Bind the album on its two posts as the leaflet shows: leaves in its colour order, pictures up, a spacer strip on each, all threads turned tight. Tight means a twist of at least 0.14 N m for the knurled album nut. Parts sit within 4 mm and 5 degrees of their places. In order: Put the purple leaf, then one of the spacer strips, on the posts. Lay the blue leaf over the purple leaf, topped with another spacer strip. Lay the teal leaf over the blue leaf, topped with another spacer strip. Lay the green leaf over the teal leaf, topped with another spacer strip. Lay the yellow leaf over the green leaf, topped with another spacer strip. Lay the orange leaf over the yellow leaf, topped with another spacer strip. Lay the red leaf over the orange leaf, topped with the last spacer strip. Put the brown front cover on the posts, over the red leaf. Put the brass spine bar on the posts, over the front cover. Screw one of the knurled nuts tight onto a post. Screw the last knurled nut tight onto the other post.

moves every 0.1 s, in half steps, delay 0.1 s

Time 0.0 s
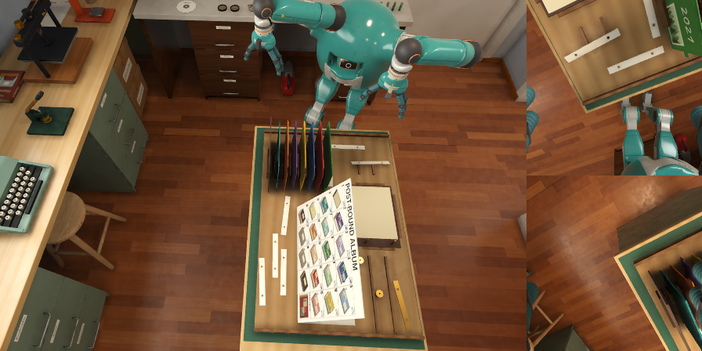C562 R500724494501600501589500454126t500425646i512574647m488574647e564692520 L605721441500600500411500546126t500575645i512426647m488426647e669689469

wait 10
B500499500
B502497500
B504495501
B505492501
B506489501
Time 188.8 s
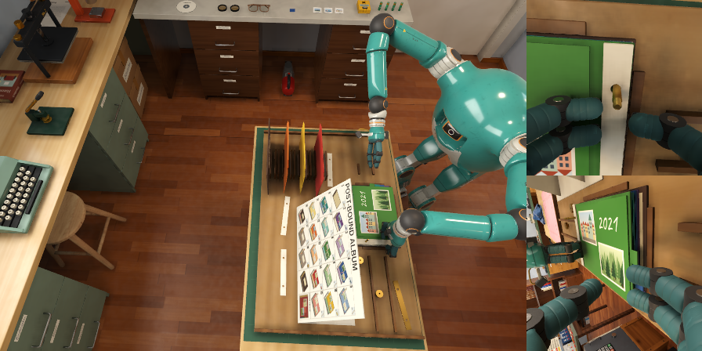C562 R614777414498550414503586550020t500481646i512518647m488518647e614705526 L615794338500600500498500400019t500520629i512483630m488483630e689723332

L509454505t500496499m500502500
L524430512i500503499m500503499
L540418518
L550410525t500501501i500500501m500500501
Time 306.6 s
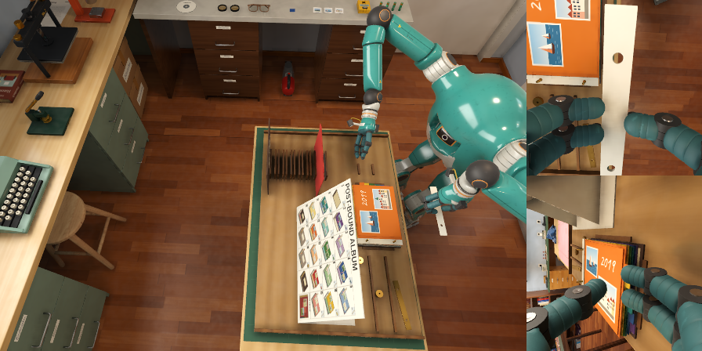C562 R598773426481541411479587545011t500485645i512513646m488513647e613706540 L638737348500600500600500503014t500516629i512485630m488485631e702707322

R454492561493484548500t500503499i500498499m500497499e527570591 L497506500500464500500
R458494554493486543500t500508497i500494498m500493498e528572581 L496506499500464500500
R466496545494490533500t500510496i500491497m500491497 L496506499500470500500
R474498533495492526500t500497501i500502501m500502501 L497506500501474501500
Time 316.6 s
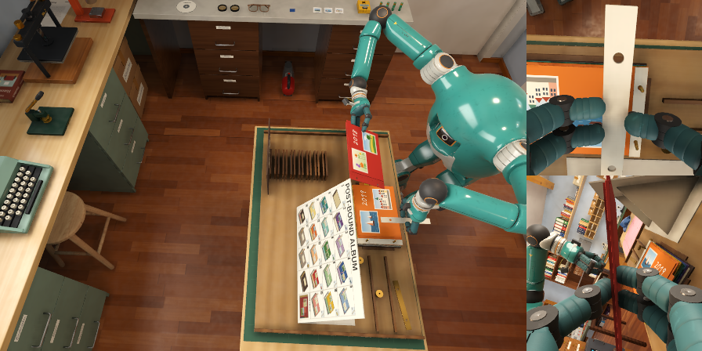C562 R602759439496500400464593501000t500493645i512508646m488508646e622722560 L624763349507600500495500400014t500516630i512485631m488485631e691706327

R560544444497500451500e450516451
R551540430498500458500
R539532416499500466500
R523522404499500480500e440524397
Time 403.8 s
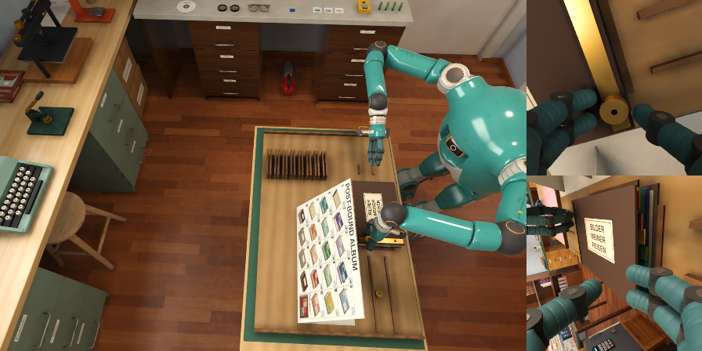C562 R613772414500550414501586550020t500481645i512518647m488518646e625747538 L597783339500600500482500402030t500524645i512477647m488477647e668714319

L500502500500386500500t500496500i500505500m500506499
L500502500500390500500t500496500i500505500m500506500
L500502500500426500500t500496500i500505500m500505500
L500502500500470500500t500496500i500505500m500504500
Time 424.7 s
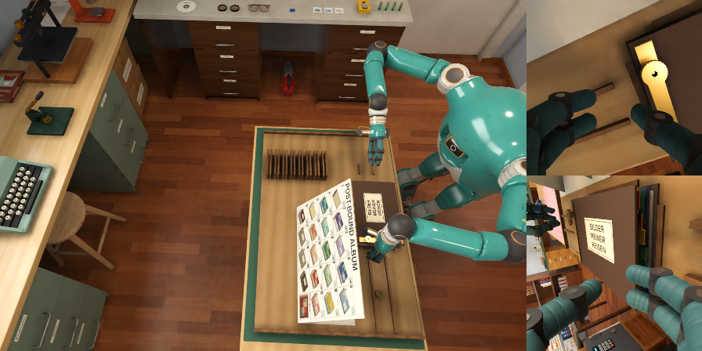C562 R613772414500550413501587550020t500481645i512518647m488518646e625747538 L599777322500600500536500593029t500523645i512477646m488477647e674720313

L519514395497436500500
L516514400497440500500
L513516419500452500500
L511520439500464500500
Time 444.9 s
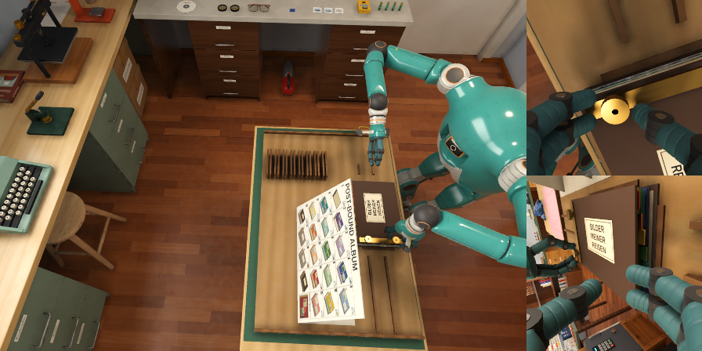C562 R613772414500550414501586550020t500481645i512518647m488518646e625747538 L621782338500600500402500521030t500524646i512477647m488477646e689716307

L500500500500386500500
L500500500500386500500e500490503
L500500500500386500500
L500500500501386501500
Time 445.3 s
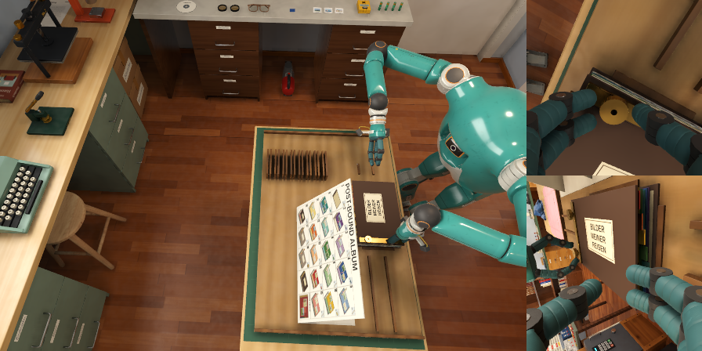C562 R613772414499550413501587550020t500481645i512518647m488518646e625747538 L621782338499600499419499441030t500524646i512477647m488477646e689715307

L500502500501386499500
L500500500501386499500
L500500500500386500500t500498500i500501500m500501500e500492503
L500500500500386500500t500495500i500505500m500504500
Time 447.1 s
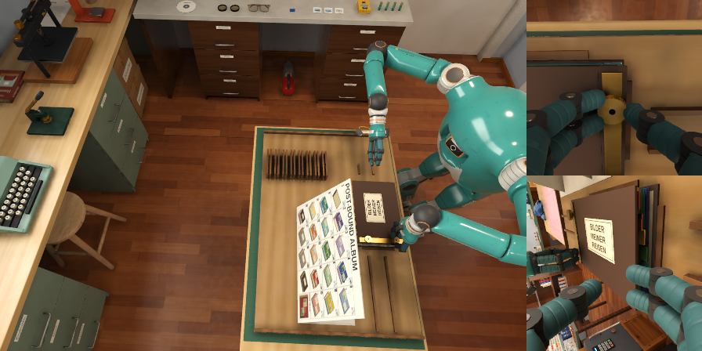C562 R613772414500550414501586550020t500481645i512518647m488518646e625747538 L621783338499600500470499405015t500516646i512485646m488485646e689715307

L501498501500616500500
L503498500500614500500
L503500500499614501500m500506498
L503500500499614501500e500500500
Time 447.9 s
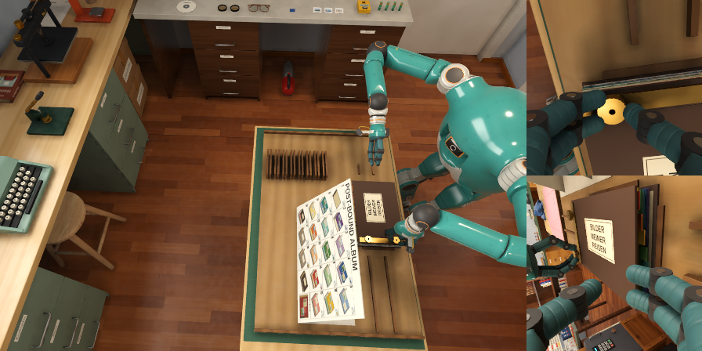C562 R613772414500550414501586550020t500481645i512518647m488518646e625747538 L621783338500600500409500542014t500516645i512485646m488485646e688717306

L503498497499616501500
L501500496499614499500
L501500496499614499500
L501498496500614500500e501504499
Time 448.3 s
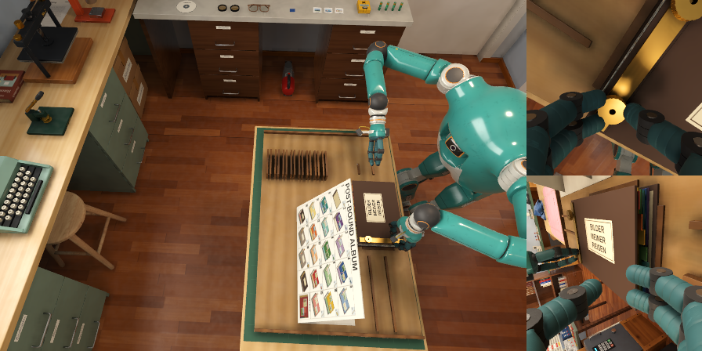C562 R613772414500550413501587550020t500481645i512518647m488518646e625747538 L621783338500600500471500596014t500516645i512485646m488485646e688718306

L501498496499614501500
L498498496499614501500
L498498496499614501500e500500500
L498498496499614501500
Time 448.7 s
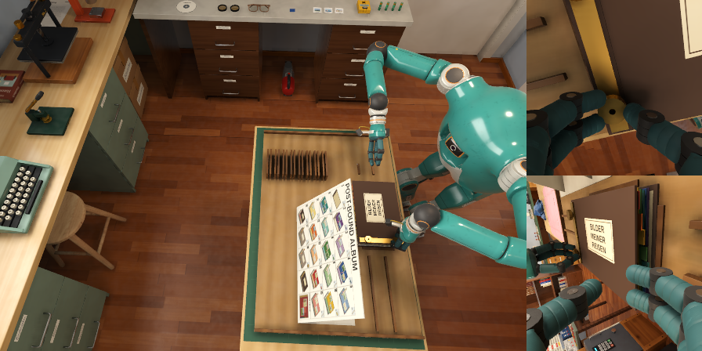C562 R613772414500550413501587550020t500481645i512518647m488518646e625747538 L622783338500600500553500585014t500516646i512485646m488485646e689718306

L498498496499614501500
L497498497500614500500
L497498497500614500500e500500500
L497498497499614501500t500489496i500506498
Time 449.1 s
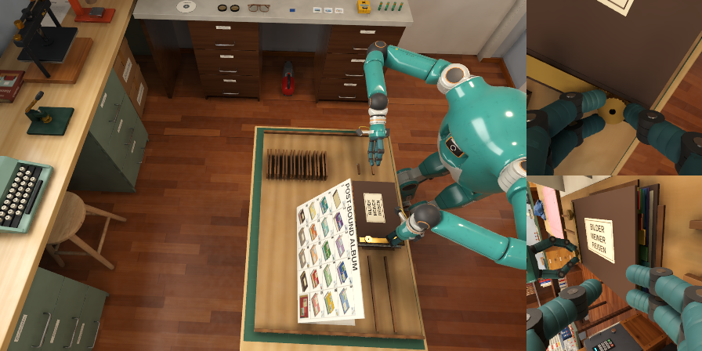C562 R613772414500550414501586550020t500481645i512518647m488518646e625747538 L622783338500600500599500517014t500516645i512485646m488485646e689719306

L496498499499582501500t500495498i500503499m500503499
L497498500499538501500t500501500i500499500m500499500
L497498500t500502500i500498500m500498500
Lt500502500i500497500m500497500
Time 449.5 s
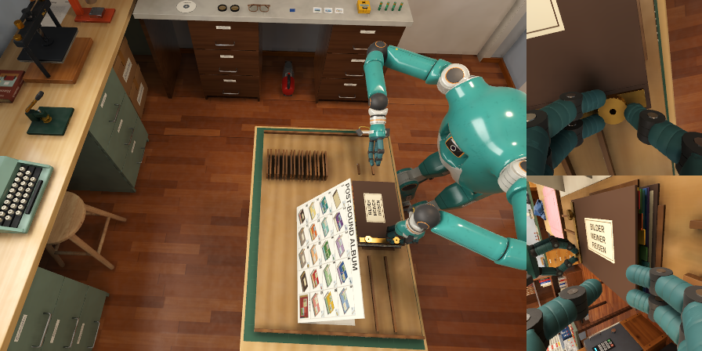C562 R613772414500550414501586550020t500481645i512518647m488518646e625747538 L622783338499600500595500469017t500518646i512484646m488484646e689720306

Lt500503500i500496500m500496500
Lt500505499i500494500m500495500
Lt500505499m500495500
Lt500503499
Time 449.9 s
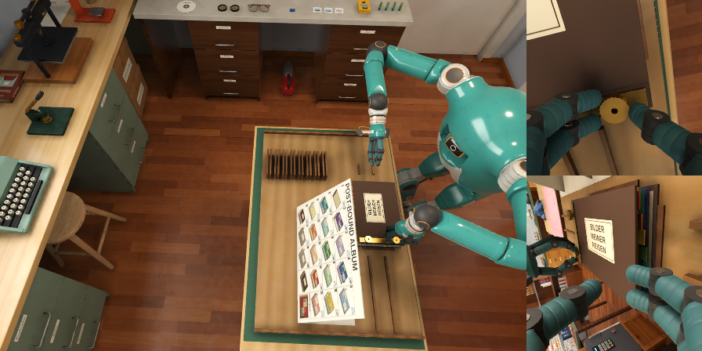C562 R613772414500550414501586550020t500481645i512518647m488518646e625747538 L621783338499600499595501469026t500523646i512480646m488480646e689720306

L500500500500492500500t500501500
L500498500501454499500
L500496500501412499500e501492501
L500496500500390500500
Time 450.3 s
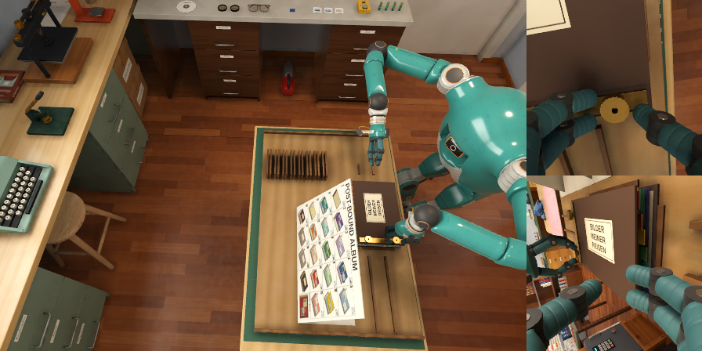C562 R613772414500550414501586550020t500481645i512518647m488518646e625747538 L621783338500600500600500492030t500525645i512478646m488477646e688719306

L500498500500386500500
L501500499500386500500
L501500499500386500500e501494501
L500500500500386500500
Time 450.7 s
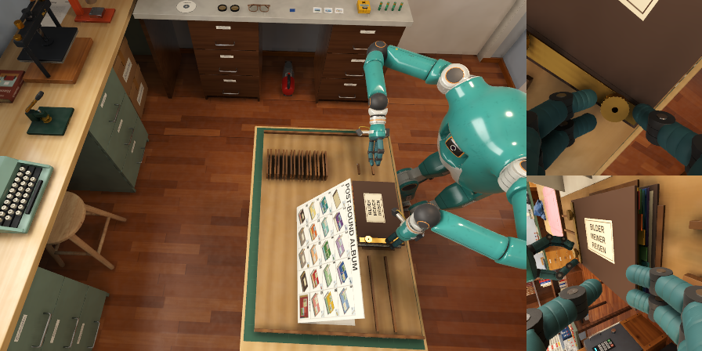C562 R613772414500550414501586550020t500481645i512518647m488518646e625747538 L621782338500600499572501569030t500524645i512477646m488477646e689718306

L499500501501388501500
L500500500501388501500e501494501
L500500500501386499500
L500500500501386499500
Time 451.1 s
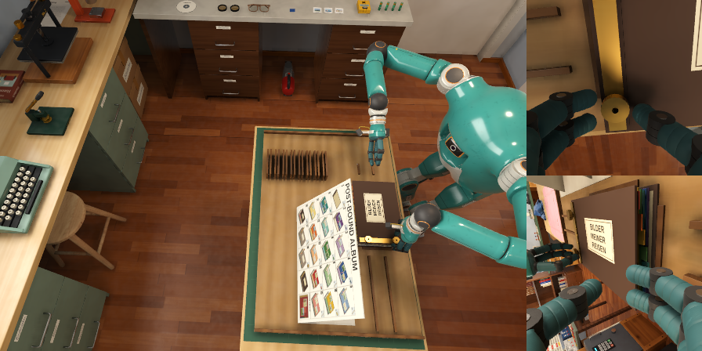C562 R613772414500550414501586550020t500481645i512518647m488518646e625747538 L621782338499600500497500600030t500524645i512477646m488477646e689717306

L500500500500386500500
L500500500500386500500e501492501
L500500500500386500500
L500500500500388500500
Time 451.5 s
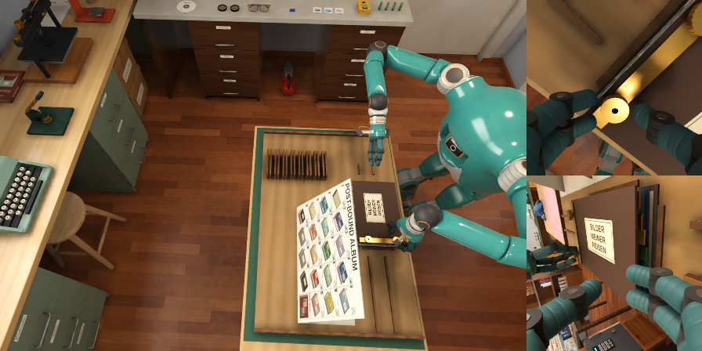C562 R613772414499550414501586550020t500481645i512518647m488518646e625747538 L621782338500600500423500564030t500524645i512477646m488477646e689716306

L500502500500388500500
L500500500500386500500e501494501
L500500500501386499500
L500500500503386500500
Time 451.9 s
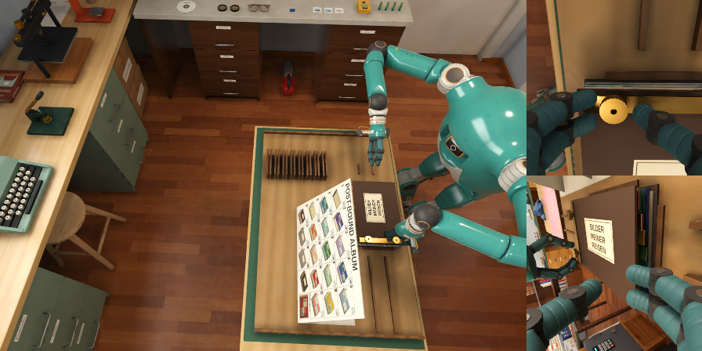C562 R613772414500550414501586550020t500481645i512518647m488518646e625747538 L621782338500600499401500486030t500524645i512477646m488477646e688716307

L500500500500386500500e500492503
L500500500500386500500
L500498500500386500500
L501500499500386500500
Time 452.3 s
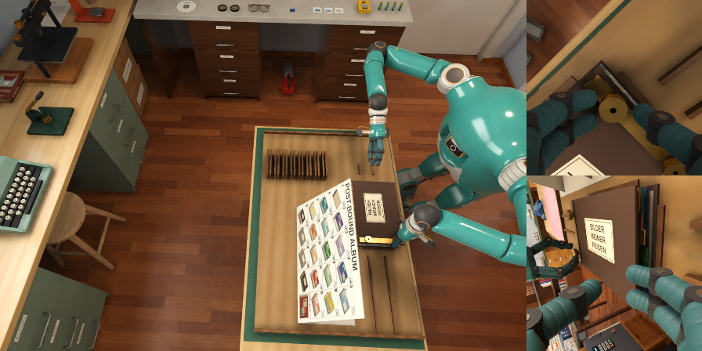C562 R613772414500550413501587550020t500481645i512518647m488518646e625747538 L621782338499600500445499417030t500524645i512477646m488477646e689715307

L500500500500386500500t500496500i500503500m500503500e500492503
L500504500501388499500i500504500m500504500
L500504500503394500500t500496500i500504500
L500504500500432500500t500496500i500504500m500504500
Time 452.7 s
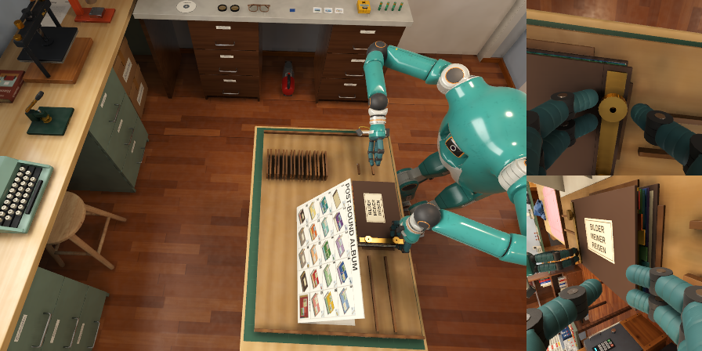C562 R613772414500550413501587550020t500481645i512518647m488518646e625747538 L621783338500600500524500403024t500521645i512480646m488480646e689714307

L500500500500474500500t500496500i500504500m500504500
Lt500496500i500504500
Lt500501500i500504500m500504500
L500500500500500500500t500501500i500505500m500504500
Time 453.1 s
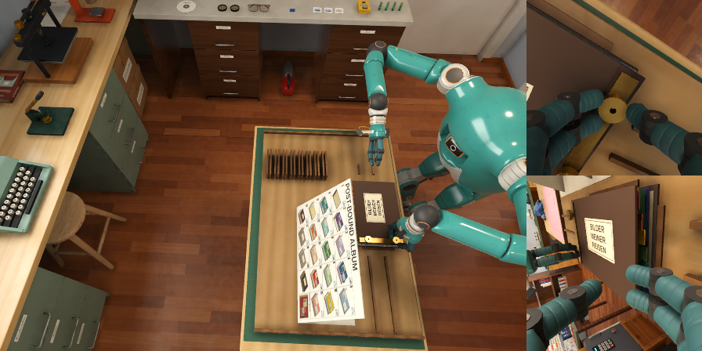C562 R613772414500550414501586550020t500481645i512518647m488518646e625747538 L621783338500600500544500410018t500519646i512484647m488484646e689714307

Lt500499500i500501500m500499500
L500500500500508500500t500494498i500503499m500502499
L501502499500546500500t500490497i500505498m500504498
L500500500500588500500t500488496i500508497m500508498e500500500
L500500500499610501500m500507497
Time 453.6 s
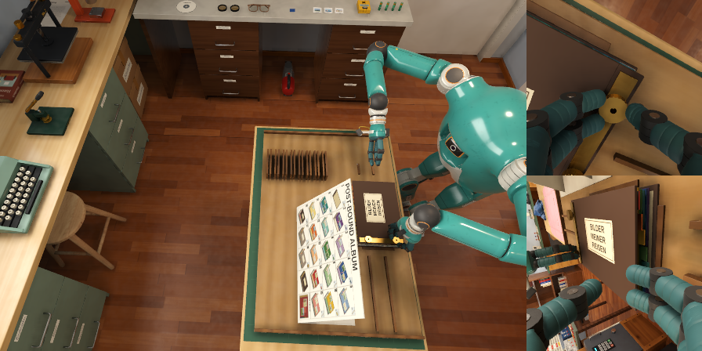C562 R613772414500550414501586550020t500481645i512518647m488518646e625747538 L621783338500600500522500403015t500517645i512485647m488485646e689714307

L500500500499614501500i500509496m500508497
L501500501500614500500
L500500500499614499500i500509497m500507498e497502500
L500500500497614500500i500508497
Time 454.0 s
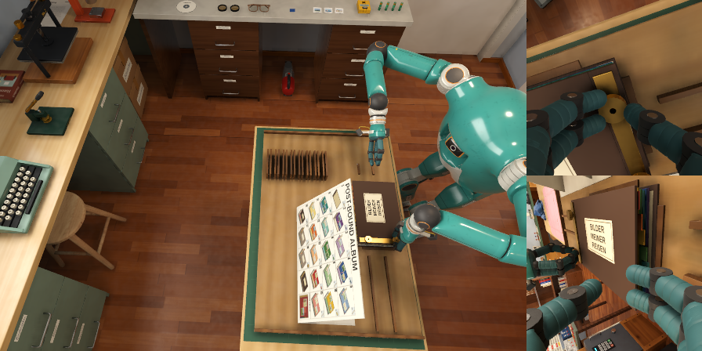C562 R613772414500550414501586550020t500481645i512518647m488518646e625747538 L621783338499600500443500418014t500517645i512486646m488486646e689715307

L500500500499614501500
L501500499500612500500e501502499
L501500499500612500500
L501502499500614500500
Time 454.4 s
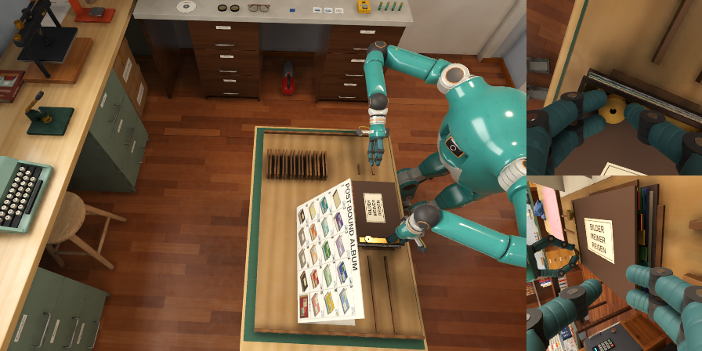C562 R613772414499550413501586550020t500481645i512518647m488518646e625747538 L621783338499600500401499488014t500517645i512486646m488486646e689716307

L501502499500614500500e500502500
L501500499497614500500
L501500499499614501500
L501502499500614500500
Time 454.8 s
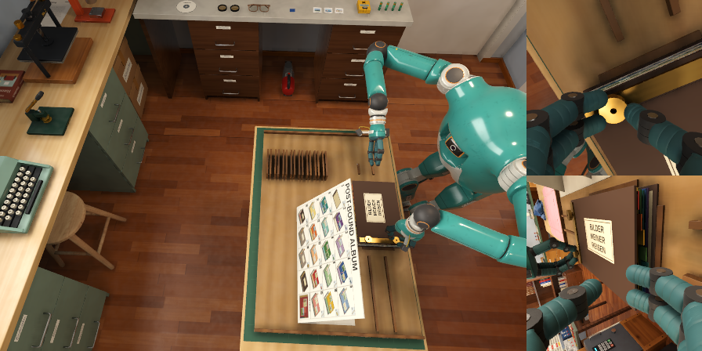C562 R613772414500550413501587550020t500481645i512518647m488518646e625747538 L621783338499600499425500566014t500517645i512486646m488486646e689717306

L500502497500612500500e500500500
L500502497497614500500
L500500497499614501500t500489496i500506498
L500502497500614500500
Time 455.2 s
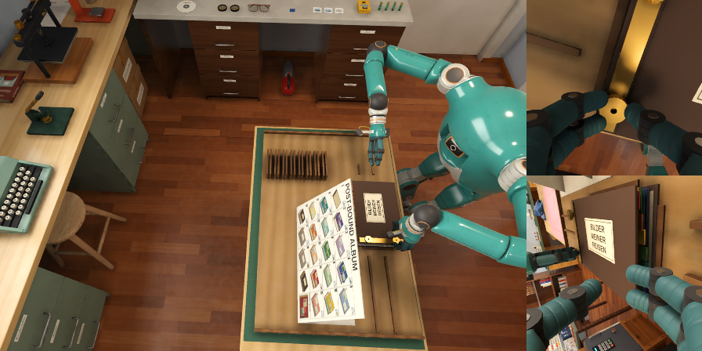C562 R613772414499550413501587550020t500481645i512518647m488518646e625747538 L621783338499600499500500600014t500517645i512487646m488486646e689718306

L500502497500612500500
L499500499499612501500e500500500
L499500499499614501500
L499500499499614501500
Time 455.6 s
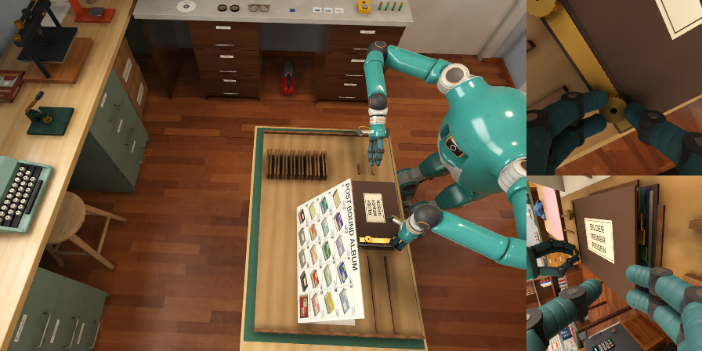C562 R613772414500550413501587550020t500481645i512518647m488518646e625747538 L621783338499600500574500568014t500517645i512486646m488486646e689719306

L499502499500614500500e500500500
L499502499499614499500
L499500499499606501500t500492497i500505499m500505499
L499502499499568501500t500497499i500502499m500502499
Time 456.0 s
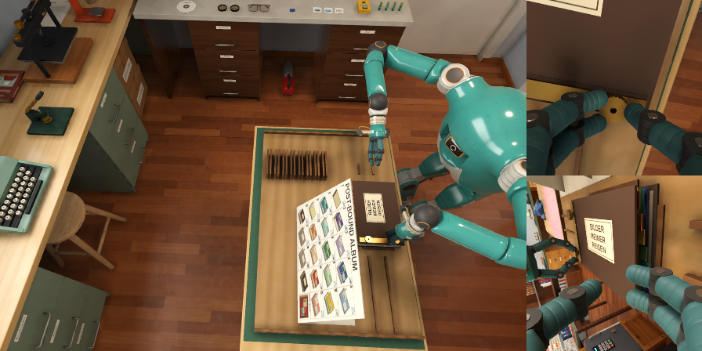C562 R613772414500550413501587550020t500481645i512518647m488518646e625747538 L621783338500600500600500490014t500517645i512486646m488486646e689719306

L499502499500526500500t500501500i500499500m500499500
Lt500502500i500498500m500498500
L500500500500500500500t500503500i500497500m500496500
L500500500t500504500i500496500m500495500
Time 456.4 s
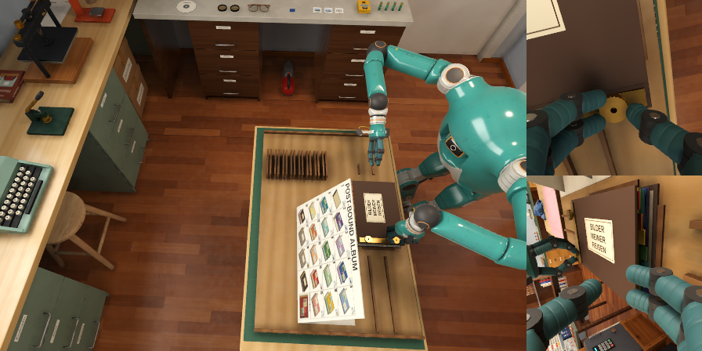C562 R613772414500550413501587550020t500481645i512518647m488518646e625747538 L621783338500600500595500470018t500520646i512485646m488485646e689720306

Lt500506500i500493500m500492500
Lt500503499m500494500
Lt500501500
L500500500500478500500
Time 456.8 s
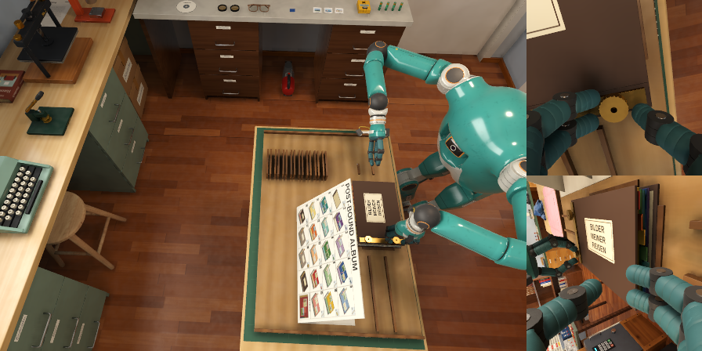C562 R613772414500550414501586550020t500481645i512518647m488518646e625747538 L621783338499600500595500470029t500524645i512478646m488478646e689720306

L500498500500436500500
L500496500500402500500e500490503
L500498500500388500500
L500498500501386499500
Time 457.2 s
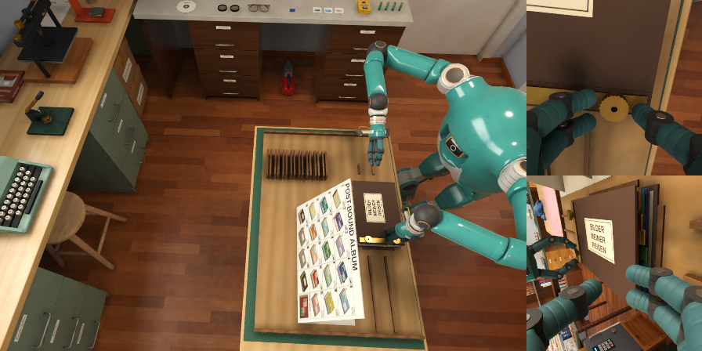C562 R613772414500550414501586550020t500481645i512518647m488518646e625747538 L621782338499600499598501521030t500524646i512477646m488477646e689718306

L500500500501386499500
L500500500500386500500m500500501
L500502500500386500500e501492501
L500500500501386501500
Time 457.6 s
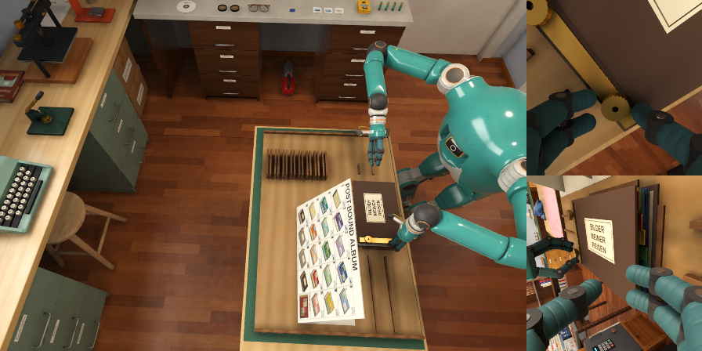C562 R613772414500550414501586550020t500481645i512518647m488518646e625747538 L621782338500600500549500587030t500524646i512477646m488477646e688718306

L500500500500386500500
L501502501500388500500
L499500501500388500500e501494501
L500500500500386500500
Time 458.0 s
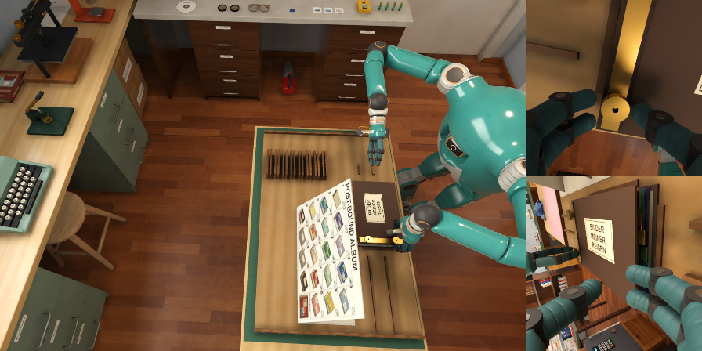C562 R613772414500550414501586550020t500481645i512518647m488518646e625747538 L621783338499600500468500595030t500524646i512477646m488477647e689717306

L500500500500386500500
L500500500500386500500e501494501
L500500500503386500500
L500500500503388500500
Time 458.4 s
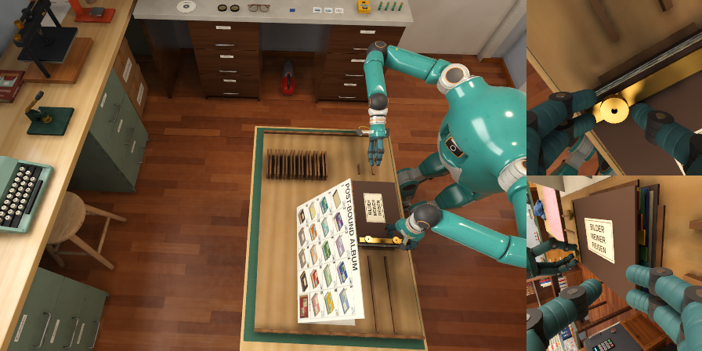C562 R613772414500550414501586550020t500481645i512518647m488518646e625747538 L621782338499600499408500539030t500524646i512477646m488477647e689716307

L500500500500386500500e499496501
L500500500500386500500
L500500500500388500500
L500502500501386499500e500492503
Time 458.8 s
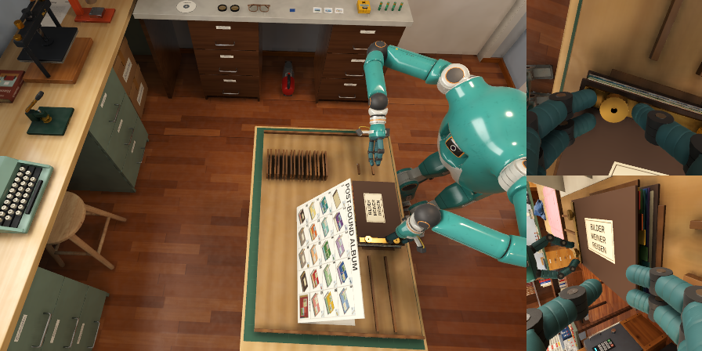C562 R613772414500550414501586550020t500481645i512518647m488518646e625747538 L621782338499600500410499457030t500524646i512477646m488477647e689716307

L500500500501386499500
L500498500500386500500
L500500500500386500500
L500502500500386500500t500494500i500504501m500506500e500490503
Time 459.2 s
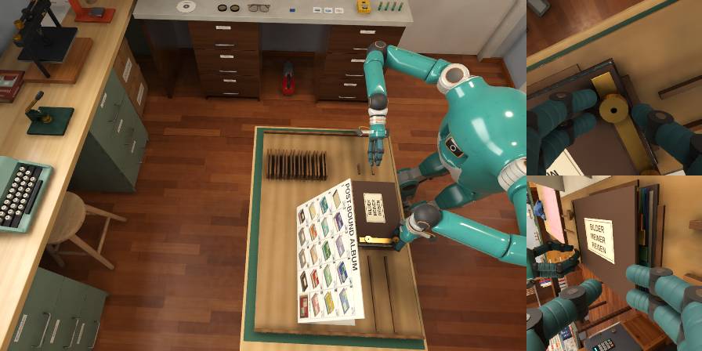C562 R613772414500550413501587550020t500481645i512518647m488518646e625747538 L621782338499600500472499404030t500524646i512477646m488477647e689715307

L500504500501388499500
L500504500501408499500t500494500i500505501m500506500
L500504500500450500500t500499500i500506500m500506500
L500500500500484500500i500507499m500506499
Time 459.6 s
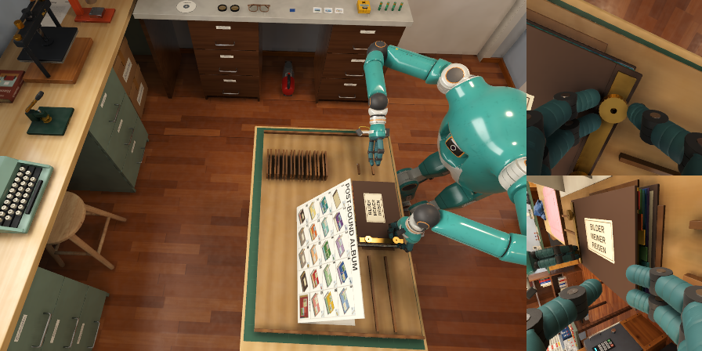C562 R613772414500550414501586550020t500481645i512518647m488518646e625747538 L621783338500600500542500409020t500519646i512481647m488482647e688714307

Li500507499m500506499
Li500503499m500501499
Lt500494498i500503499m500504499
Lt500489497i500505498m500506498
hold
L501500501500504500500t500491497i500506498m500507498
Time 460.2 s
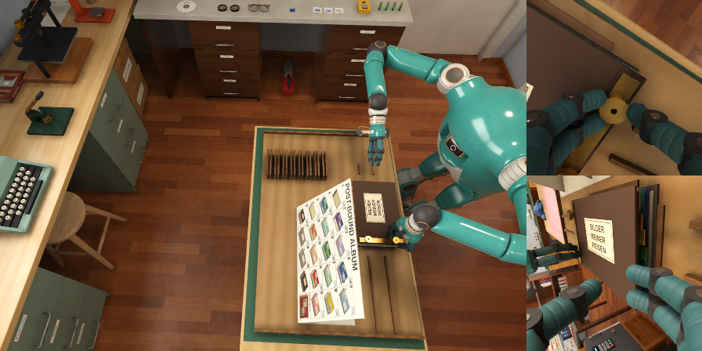C562 R613772414500550414501586550020t500481645i512518647m488518646e625747538 L621783338500600500545500410016t500518646i512485647m488485647e688714307

L501500501500542500500i500507497
L500500500500588500500m500507497
L500500500500610500500t500491496m500508497
L501500501499614501500t500490496i500508497m500509497e504500498
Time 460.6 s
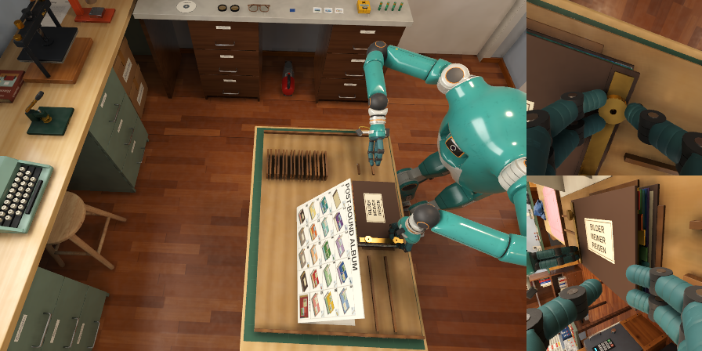C562 R613772414500550414501586550020t500481645i512518647m488518646e625747538 L621783338500600500504500400015t500518646i512486647m488486647e688715307

L501500501499614501500t500489496i500509497m500509497
L501500501500616500500
L500500500500616500500i500508497
L500500500500616500500e500500500
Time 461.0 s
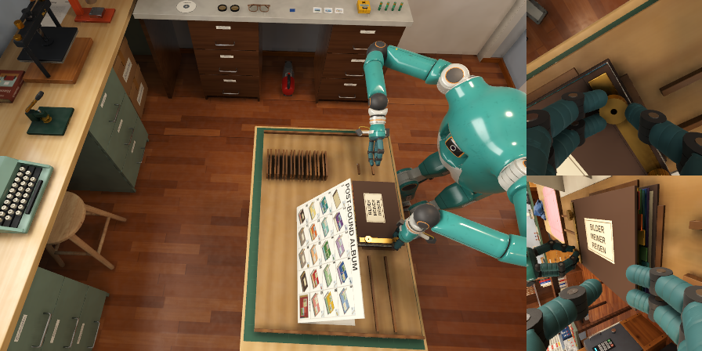C562 R613772414500550414501586550020t500481645i512518647m488518646e625747538 L621783338499600500428500431015t500518646i512486646m488486647e689716307

L500500500499616501500
L500500500499616501500
L501500499499614499500
L501500499499614499500e500500500
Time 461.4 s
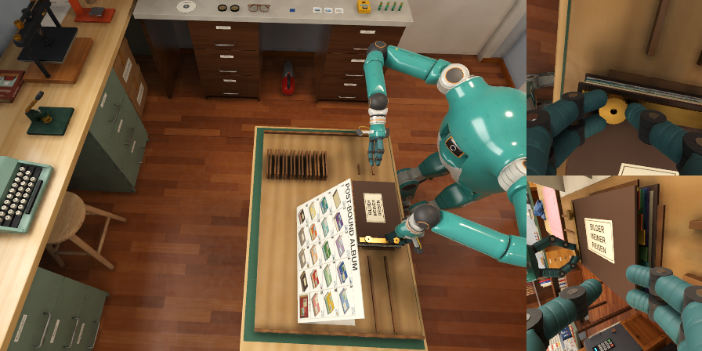C562 R613772414500550413501586550020t500481645i512518647m488518646e625747538 L621783338499600500400499509015t500518646i512486646m488486647e688717306

L500500500500616500500
L500498500499616501500
L500500500499614501500
L500500500500610500500e501502499
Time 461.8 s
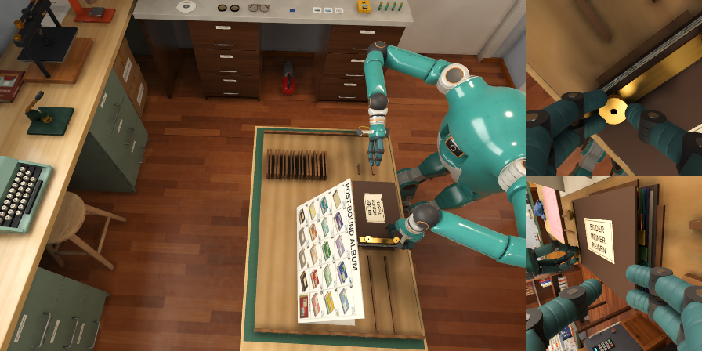C562 R613772414500550414501586550020t500481645i512518647m488518646e625747538 L621783338499600499441500581015t500518646i512486646m488486647e688718306

L500500500500572500500
L500498500500528500500
L500498500500506500500t500491497i500505498m500506498
Lt500490496i500506498
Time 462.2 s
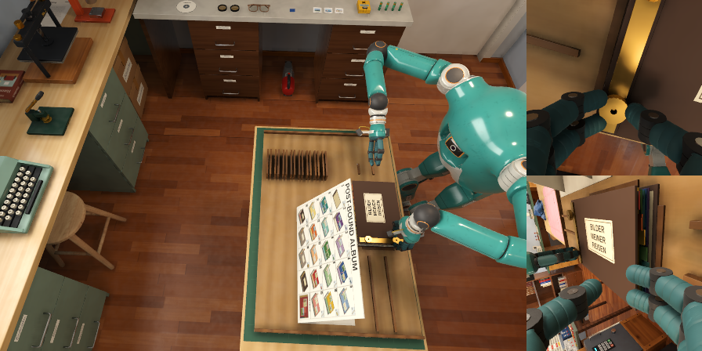C562 R613772414500550414501586550020t500481645i512518647m488518646e625747538 L621783338500600500480500598015t500518646i512486646m488486647e688717306

L500500500500502500500t500487495i500508497m500509497
L499500499500522500500t500480491i500515494m500515494
L499500499500544500500t500474486i500520491m500520490
L499500499500556500500
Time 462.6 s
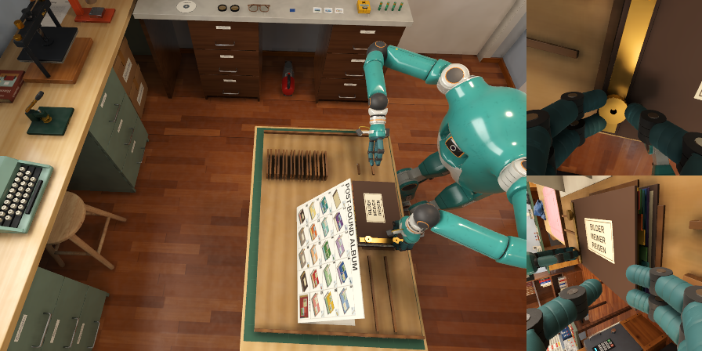C562 R613772414500550414501586550020t500481645i512518647m488518646e625747538 L621783338500600500491500600014t500517645i512486646m488487647e688718306

L499500499500560500500t500474487m500520491
L499500499499560501500i500520491
L499500499499560501500e503496500
L499500499500560500500
